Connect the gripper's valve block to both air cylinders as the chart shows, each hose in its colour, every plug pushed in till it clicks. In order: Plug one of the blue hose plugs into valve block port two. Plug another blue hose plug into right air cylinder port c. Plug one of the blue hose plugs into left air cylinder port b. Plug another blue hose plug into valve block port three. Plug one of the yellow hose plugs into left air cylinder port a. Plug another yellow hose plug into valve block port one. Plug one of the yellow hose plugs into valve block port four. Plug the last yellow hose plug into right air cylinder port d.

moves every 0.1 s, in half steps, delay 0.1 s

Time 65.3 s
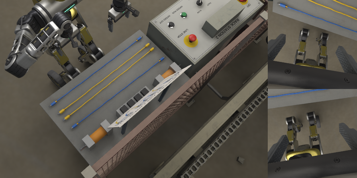C569 R440791413500600501434500425110e390769373 L501781444500600500434500425110e520759506

hold
B504500494
B513500479
B523499462
R501502496 B529499454
B527499458
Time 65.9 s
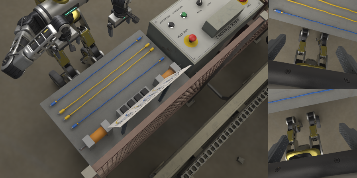C569 R439791406500600500428500430110e386769372 L501781433500600500428500430110e525759496

B517500473
hold
R500498504
hold
hold
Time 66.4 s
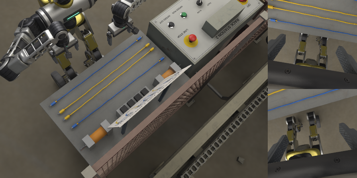C569 R438791401500600501424500435110e382769369 L502781424500600500424500435110e530759481

hold
hold
R502506480497504501460e489498503 L520508502499496497460e505496515
R506514459496510500460e479494504 L539518505500488496460e509492528
R510522443493524500460e473490507 L554528507500476493460e509486540
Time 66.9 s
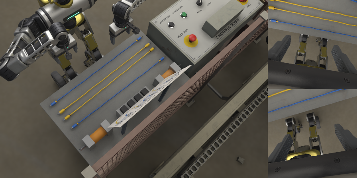C569 R438792398500600499422499437077e381769369 L504783424501600500426501433074e530759482

R512528433488536500460e473484510 L561536506498464487460e505480543
R514538422483544501500e477480512 L572546508499456483500e501476545
R514546413478548501500e483476513 L580556510498450480500e501484538
R516552407478552501500e495484509 L584564511498448480500e510504527
R517556405478552501500e510500499 L587570510498448480500e516518516
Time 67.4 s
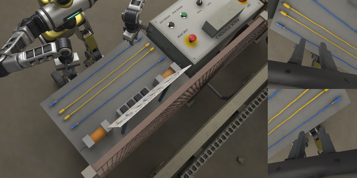C569 R441802378496599487405492469030e375765371 L523795426515599502456508411030e531754493

R515562404478552501500e520512491 L587576510498448480500
R515566404478552501500e526518488 L588578513498448480500
R514568406479552499500e532520489 L585580513498448480500
R514570410479552499500 L583582512499448478500
R511570416478552501500 L579580512499450478500
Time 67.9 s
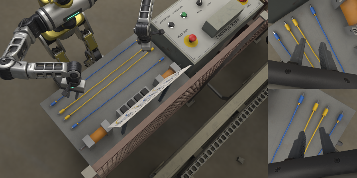C569 R445819353484595473402489519030e381767370 L546816429529595511505510401030e536761495

R509568419478550501500 L573578513498450480500
R506566427478550501500 L567578517498448480500
R501564436478550501500 L560574517498450480500
R498560448481546500500 L550566513499456483500
R496554460484538500500 L540556515499462486500
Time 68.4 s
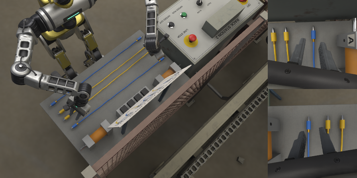C569 R446837333468589467422495562030e393775367 L564836433537589527551504414030e538770490

R493546473488524500500 L530546513499476490500
R492534482494512499500 L519534511499488495500
R496518491498506499500 L509518508
R498506496
hold
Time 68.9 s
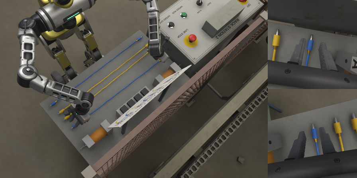C569 R445845327462587467434500575030e398781366 L570846436538587532564500423030e539776487

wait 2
E502500
E514502
E531506
E541508
E534506
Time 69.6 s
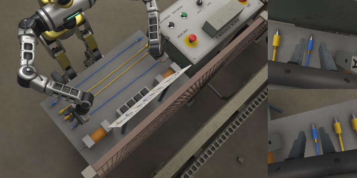C569 R444846327462587467434500575030e398781366 L570846436538587532564500423030e539776487

hold
hold
hold
hold
hold
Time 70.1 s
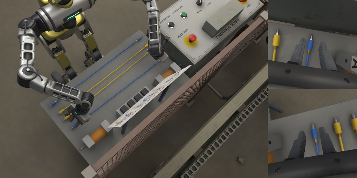C569 R444845327462587467434500575030e398781366 L570846436538587532564500423030e539776487

hold
R502518501 L498516499500498500500
R502534501 L498534499
R500546500 L500546500500498500500
R500546500498502499500 L500548500498498499500
R500540500 L500540500
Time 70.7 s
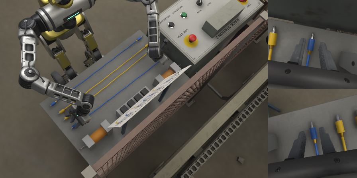C569 R444853327462587467434500575030e399784366 L570853436538587533565500424030e540779485

R501530498 L500530500
R500516500 L500516500
L500506500
hold
R500500500500500500470 L500500500500498500470
hold
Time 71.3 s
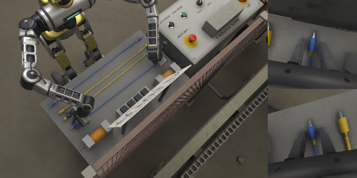C569 R445858327462587467434500576030e400787366 L570858436538587532566499424030e540783484

hold
hold
hold
hold
R500478500 L500478500
R499454502 L499454502
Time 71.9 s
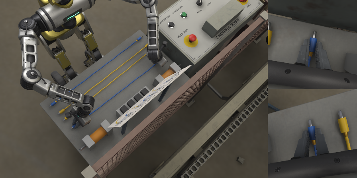C569 R445858327462587467434500576014e400787366 L570858436538587533566500425014e540783484

R496426505 L494424508
R492406509 L488406514500502500500
R489388517499494502500 L478388520500506500500
R485382524499486502500 L468382525500512500500
R487388528502472501500 L461386525497528500500
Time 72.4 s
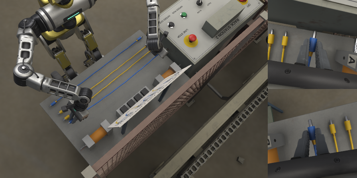C569 R443834330464586465432501573014e395777367 L566834439539587531563499423014e540772491

R491402526502456501500 L460402519496542502500
R500432521502446501500 L457432498494552500500
R513462519500442500500 L451464471493556502500
R527492515500442500500 L440492438493556502500e492486494
R541510514500444500500 L427508412492554501500
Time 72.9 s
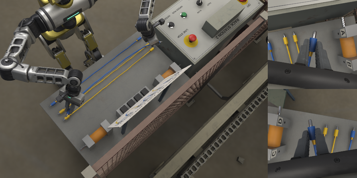C569 R443815336482587453407500536014e382768369 L554815438547588507526494404014e539763505

R551524511500448500500 L422524397493552499500
R555536510500452500500 L423538390493548502500
R556546508500454500500 L427548388493544502500
R556554505500454500500 L431554389493544502500e483520420
R557560504500456500500 L434558392492542501500
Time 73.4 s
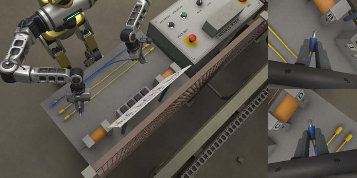C569 R457824339505586450400500491014e382772368 L534824410544588481481489402014e536764489

R557562504500456500500 L436562393492542501500
R557566501500454500500 L439566393493546502500
R554566498500450500500e515524494 L443566397493550502500
R545556499500452500500e510524495 L456556416492546501500
R534540500501458498500e504522495 L469542440492542501500
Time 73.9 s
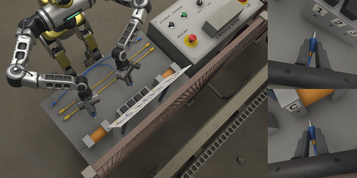C569 R472841339525586456414499449014e387779366 L518841382530587460443483420014e530774470

R523524498501468498500 L484528463494532500500
R514516496500480500500 L495518478496520502500
R507508498500490500500 L501508490497510500500
hold
hold
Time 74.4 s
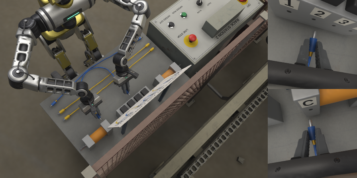C569 R477847339534587463427500432014e388783365 L515846375521585452427480434014e529780466

hold
R500498487 L514502496
R504498477 L526502491
R508500478 L524502487
R511500483 L516500487
R513498485 L512500486
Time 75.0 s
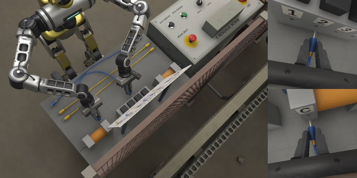C569 R477846335534587463426500432014e389783365 L519846373521585452428480434014e530782466

R514500486 L513500485
R516500485 L517500483
R517500480 L518500481
R521500476 L521500478
R519500477 L520500480
